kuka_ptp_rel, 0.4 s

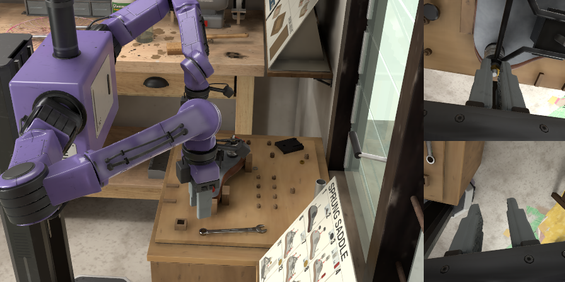R joints 145 80 50 119 63 122 -29, 409 -351 1037, 0 0 -100, 42 -91 0, 34. L joints 121 44 59 131 78 83 55, 362 126 925, 0 0 -100, 1 -100 0, 12. Torso joints 724. Base. Camera 490 -1301 1793, -5 85 -53, 100 6 1

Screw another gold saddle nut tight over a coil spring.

L: PTP_REL {A1 2.34, A2 -1.01, A3 -2.24, A4 0.16, A5 1.87, A6 -2.41, A7 -49.79}
L: GRIP(0.0)
